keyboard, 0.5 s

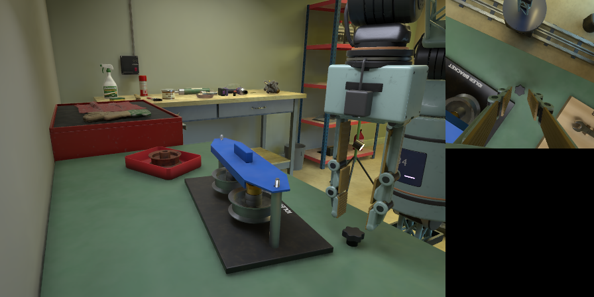R 233 242 467, 0 100 1, 68 1 -73, 47. Camera 314, 0 28 96, 100 0 0

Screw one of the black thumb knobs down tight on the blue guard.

> f8 s1
